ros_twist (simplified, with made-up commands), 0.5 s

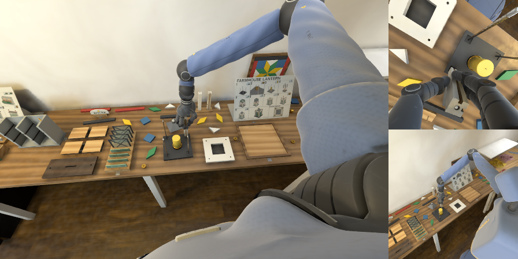R 740 -256 142, 0 5 -100, -15 99 5, 7, tips 0 -18 176, 15 5 177, -15 20 178. Base. Camera 129 -38 884, 58 -26 -77, -40 -91 0

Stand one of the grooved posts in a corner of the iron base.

twist: {linear: {x: -0.001, y: 0.001, z: -0.039}, angular: {x: 0.01, y: -0.01, z: -0.09}}
gripper: {position: 0.000}
thumb: {thumb_x: 0.000, thumb_y: 0.000, thumb_z: 0.000}
index: {index_x: 0.000, index_y: 0.000, index_z: 0.000}
middle: {middle_x: 0.000, middle_y: 0.000, middle_z: 0.000}
cmd_vel: {linear: {x: 0.000, y: 0.000}, angular: {z: 0.000}}
